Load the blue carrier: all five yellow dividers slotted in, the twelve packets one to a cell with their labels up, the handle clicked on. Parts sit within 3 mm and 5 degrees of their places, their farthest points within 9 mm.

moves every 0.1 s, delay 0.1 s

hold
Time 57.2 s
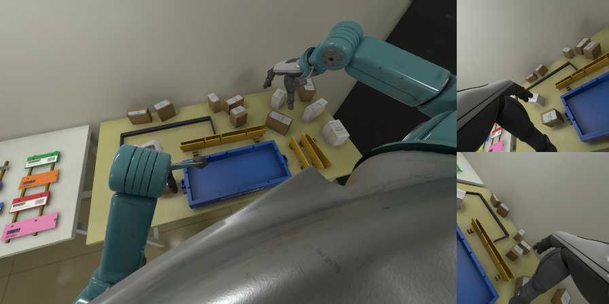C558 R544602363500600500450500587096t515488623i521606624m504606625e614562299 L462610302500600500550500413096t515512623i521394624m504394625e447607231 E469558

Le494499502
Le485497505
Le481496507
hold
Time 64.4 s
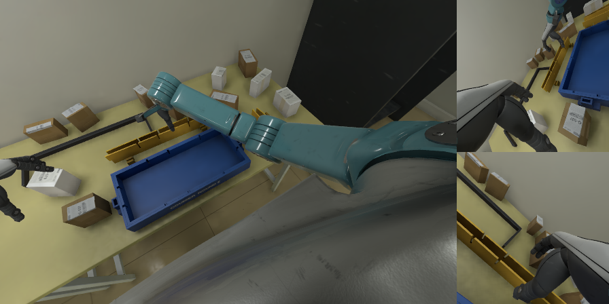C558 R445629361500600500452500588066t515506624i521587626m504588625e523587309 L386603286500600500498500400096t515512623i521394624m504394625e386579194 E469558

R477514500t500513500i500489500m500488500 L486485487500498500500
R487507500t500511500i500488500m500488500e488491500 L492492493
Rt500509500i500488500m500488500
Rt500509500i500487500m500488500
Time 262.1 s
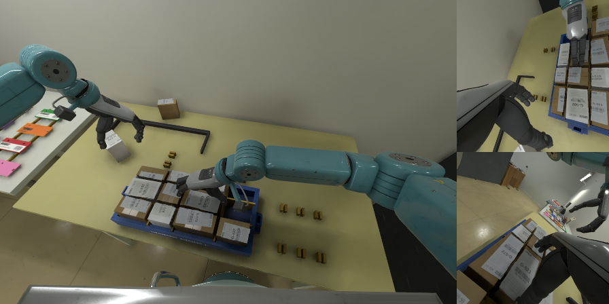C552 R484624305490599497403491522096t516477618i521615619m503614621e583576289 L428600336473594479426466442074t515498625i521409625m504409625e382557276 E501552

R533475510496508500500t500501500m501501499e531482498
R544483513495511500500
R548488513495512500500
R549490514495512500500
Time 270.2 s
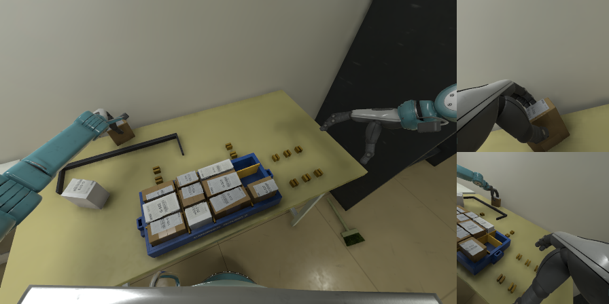C552 R583600331467593482453500588096t516479618i521615619m504616620e632551251 L389635387503593537567526430045t516484625i521424625m504425625e401580281 E501552

Lt500496500i500505500m500505500
L500500500t500496500i500505500m500505500
Lt499495500i500505500m500505500
Lt500498500i500501500m500501500
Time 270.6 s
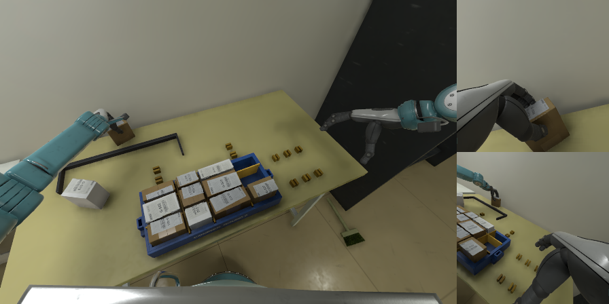C552 R583600331467593483453500588096t516479618i521615619m504616620e632551251 L390635387503593538567526431037t515482625i521429626m504430626e401580281 E501552

Lt500494499i500502499m500501499
Lt501490498i500505499m500502499
L500498500t501489498i500506499m500504499
L501489500t500489498i500508499m500505499
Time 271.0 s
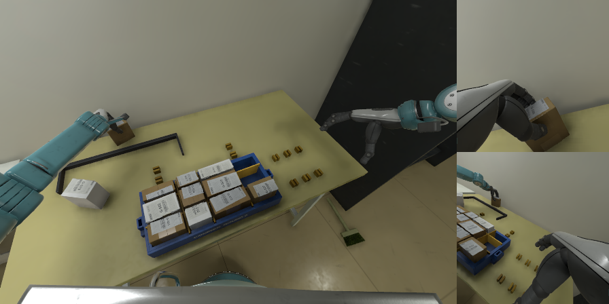C552 R583600331467593482452500588096t516479618i521615619m504616620e632551250 L390635387503593537567526430036t516480624i521429625m504429626e401580281 E501552

L502477499
L508465497500501500500
L517460494500502500500t501489498
L531468490500503500500e487493493
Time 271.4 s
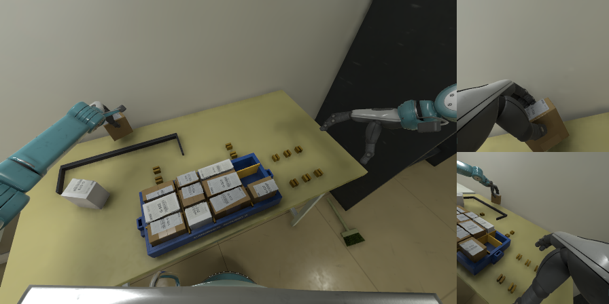C552 R583600331467593482452500588096t516479618i521615619m504616620e632551251 L394622386503593538566526430035t515480624i521430625m504430626e395577278 E501552

L542480486499503500500e493498494
L548489484499504500500e499504496
L550494484500505500500e503507497
L550497484500505500500e507508500
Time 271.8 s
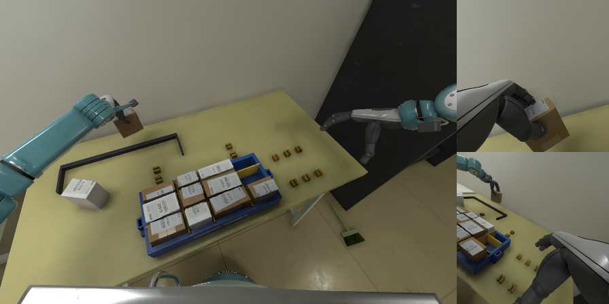C552 R583600331467593482452500588096t516479618i521615619m504616620e632551251 L413615379505593537562526426035t515480624i521430625m504430626e394578276 E501552

L550497484500504500500e509509502
L550496484500504500500e512509504
L550497484499504500500e514509505
L550496484499505500500e516509507
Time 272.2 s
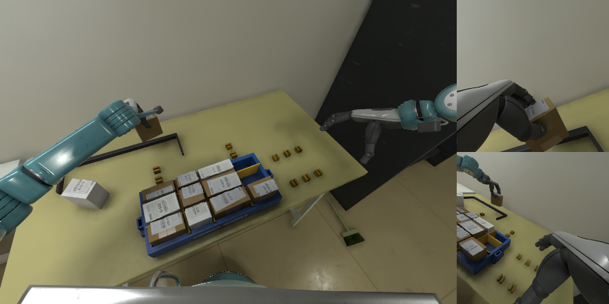C552 R583600331467593483452500588096t516479618i521615619m504616620e632551251 L435614372507593537557526422035t515480624i521430625m504430626e399582277 E501552

L550496484500505500500e518510507
L550496484500504499500e521509508
L550497484500504499500e523509509
L550496484500504500500e525508510
